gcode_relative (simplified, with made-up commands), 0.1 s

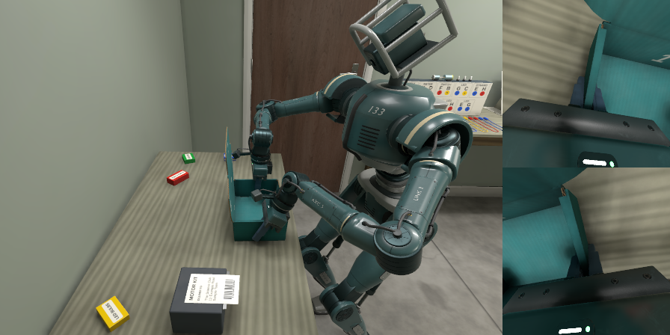R 412 -116 32, 5 -1 -100, -21 -98 0, 10. L 476 105 22, 48 -9 -87, -22 -97 -2, 10. Base. Camera 682 750 635, -24 -84 -49, -97 26 2

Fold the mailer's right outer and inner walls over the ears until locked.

T1 G91 G1 X1.2 Y-0.3 Z-0.5 A-0.9 B-3.7 C0.2 S8.3
T2 G91 G1 X0.0 Y0.0 Z0.0 A0.0 B0.0 C0.0 S8.3
